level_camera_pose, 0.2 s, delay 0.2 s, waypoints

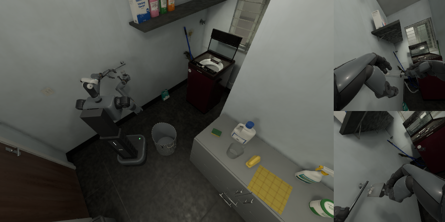R -613 980 1342, -55 23 80, 83 7 55, 0, tips 17 37 123, 23 46 120, 6 57 124, -14 42 56. L -726 939 1314, 65 71 26, -35 59 -73, 53, tips 17 -12 124, 27 -82 125, 6 -81 125, -16 -82 121. Base. Camera 1301, -6 79 60, 100 8 0
R347745585445523580583507555000t500500500i500500500m500500500r500500500 L319735578565571526465559427053t500500500i500500500m500500500r500500500 B500500500

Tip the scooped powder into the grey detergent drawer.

R347745585445522580583507555000t507540476i499487492m500471479 L319735578565571527465560428053 B607491400
